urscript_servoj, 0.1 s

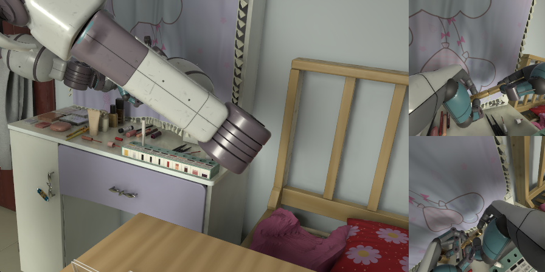R joints 59 47 -56 125 19 -62 128, 680 -46 212, 33 76 -56, 83 -52 -22, 14, tips 24 34 133, 26 82 135, 9 54 92. L joints 85 50 -94 114 -20 -31 137, 705 5 169, 27 -73 -63, -93 -3 -36, 3, tips 25 -41 133, 27 -73 135, 9 -56 79. Torso joints 485. Base. Camera -440 -879 551, 82 46 -33, 51 -86 8
servoj([1.0368, 0.8230, -0.9695, 2.1836, 0.3326, -1.0763, 2.2265]) # right
rq_move(226) # right
set_thumb([0.024, 0.034, 0.133]) # right
set_index([0.026, 0.082, 0.135]) # right
set_middle([0.009, 0.054, 0.092]) # right
servoj([1.4795, 0.8730, -1.6405, 1.9832, -0.3437, -0.5382, 2.3965]) # left
rq_move(248) # left
set_thumb([0.025, -0.041, 0.133]) # left
set_index([0.027, -0.073, 0.135]) # left
set_middle([0.009, -0.056, 0.079]) # left
set_torso([0.485])
set_base([0.000, 0.000, 0.0000])

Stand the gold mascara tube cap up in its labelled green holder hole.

servoj([0.9691, 0.8891, -0.9999, 2.1405, 0.0383, -0.6970, 2.0902]) # right
rq_move(225) # right
set_index([0.026, 0.083, 0.135]) # right
servoj([1.4753, 0.8719, -1.6400, 1.9806, -0.3466, -0.5371, 2.3985]) # left
rq_move(255) # left
set_thumb([0.025, -0.048, 0.130]) # left
set_index([0.028, -0.066, 0.132]) # left
set_torso([0.487])
set_base([0.000, 0.000, -0.0001])
